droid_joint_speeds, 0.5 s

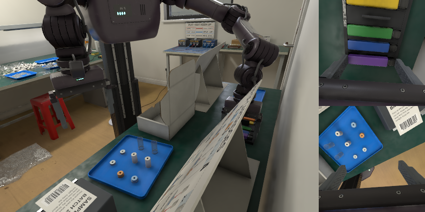R joints -43 131 25 130 -52 7 156, 360 -259 1004, 0 0 -100, 0 -100 0, 110. L joints 56 40 -77 79 -71 -22 55, 496 207 832, 3 -4 -100, 92 39 1, 99. Torso joints 822. Base. Camera 816 -311 1232, -77 45 -46, 53 84 -6

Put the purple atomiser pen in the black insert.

[0.00, 0.00, 0.00, 0.00, 0.00, 0.00, 0.00, 0.00, -0.02, 0.02, 0.00, 0.02, 0.01, -0.01, 0.00, 0.18, 0.000, 0.000, 0.000, 0.000]
